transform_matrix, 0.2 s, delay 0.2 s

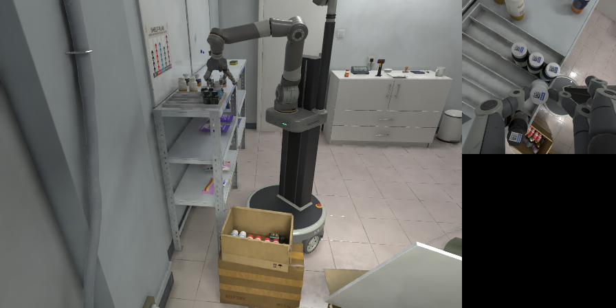R 415 -229 1207, -21 -40 -89, -95 28 10, 30, tips 0 -27 175, 30 96 176, 0 26 177, -30 99 175. Base. Camera 1325 1140 1577, -53 -72 -46, -80 60 -3
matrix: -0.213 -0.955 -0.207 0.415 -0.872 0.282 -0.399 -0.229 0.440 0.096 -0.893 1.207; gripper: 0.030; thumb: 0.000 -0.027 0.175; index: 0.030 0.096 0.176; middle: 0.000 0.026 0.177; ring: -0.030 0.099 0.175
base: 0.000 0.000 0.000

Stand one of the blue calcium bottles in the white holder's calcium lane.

matrix: -0.222 -0.961 -0.166 0.415 -0.894 0.269 -0.359 -0.226 0.390 0.069 -0.918 1.194; gripper: 0.015; thumb: 0.000 -0.021 0.173; middle: 0.000 0.015 0.174
